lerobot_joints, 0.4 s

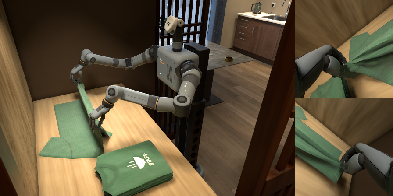R joints 29 51 -5 90 46 -78 13, 653 -430 178, 0 0 -100, 100 -2 0, 0, tips 18 47 120, 25 60 124, 6 60 124, -13 55 121. L joints 56 59 -54 103 49 -70 56, 665 184 177, 0 0 -100, -100 2 0, 0, tips 18 -44 120, 25 -60 124, 6 -61 124, -13 -56 121. Torso joints 731. Base. Camera 870 1205 935, -38 -77 -50, -89 45 -1
{"right_j1.pos": 28.8, "right_j2.pos": 51.0, "right_j3.pos": -4.9, "right_j4.pos": 90.5, "right_j5.pos": 46.3, "right_j6.pos": -77.8, "right_j7.pos": 13.0, "right_grip.pos": 0, "right_thumb_x.pos": 18.1, "right_thumb_y.pos": 46.5, "right_thumb_z.pos": 119.7, "right_index_x.pos": 24.7, "right_index_y.pos": 60.2, "right_index_z.pos": 124.3, "right_middle_x.pos": 5.6, "right_middle_y.pos": 60.3, "right_middle_z.pos": 124.1, "right_ring_x.pos": -13.2, "right_ring_y.pos": 54.5, "right_ring_z.pos": 120.7, "left_j1.pos": 55.5, "left_j2.pos": 58.7, "left_j3.pos": -53.6, "left_j4.pos": 103.4, "left_j5.pos": 48.7, "left_j6.pos": -70.2, "left_j7.pos": 55.8, "left_grip.pos": 0, "left_thumb_x.pos": 18.2, "left_thumb_y.pos": -44.5, "left_thumb_z.pos": 120.2, "left_index_x.pos": 24.7, "left_index_y.pos": -60.3, "left_index_z.pos": 124.1, "left_middle_x.pos": 5.6, "left_middle_y.pos": -60.7, "left_middle_z.pos": 123.9, "left_ring_x.pos": -13.4, "left_ring_y.pos": -56.0, "left_ring_z.pos": 121.3, "t1.pos": 730.6, "forward.pos": 0.0, "left.pos": 0.0, "turn_left.pos": 0.0}

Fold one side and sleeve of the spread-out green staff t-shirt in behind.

{"right_j1.pos": 41.0, "right_j2.pos": 50.6, "right_j3.pos": -8.7, "right_j4.pos": 79.1, "right_j5.pos": 47.3, "right_j6.pos": -78.9, "right_j7.pos": 10.0, "right_grip.pos": 0, "right_thumb_x.pos": 21.1, "right_thumb_y.pos": 67.1, "right_thumb_z.pos": 108.8, "right_index_x.pos": 22.7, "right_index_y.pos": 41.3, "right_index_z.pos": 116.4, "right_middle_x.pos": 5.6, "right_middle_y.pos": 51.2, "right_middle_z.pos": 120.1, "right_ring_x.pos": -13.3, "right_ring_y.pos": 54.4, "right_ring_z.pos": 120.8, "left_j1.pos": 62.5, "left_j2.pos": 54.2, "left_j3.pos": -52.8, "left_j4.pos": 93.0, "left_j5.pos": 52.8, "left_j6.pos": -71.7, "left_j7.pos": 49.7, "left_grip.pos": 0, "left_thumb_x.pos": 21.1, "left_thumb_y.pos": -65.6, "left_thumb_z.pos": 109.4, "left_index_x.pos": 23.7, "left_index_y.pos": -43.1, "left_index_z.pos": 116.9, "left_middle_x.pos": 5.6, "left_middle_y.pos": -52.8, "left_middle_z.pos": 120.5, "left_ring_x.pos": -13.6, "left_ring_y.pos": -56.7, "left_ring_z.pos": 121.2, "t1.pos": 730.6, "forward.pos": 0.0, "left.pos": 0.0, "turn_left.pos": 0.0}
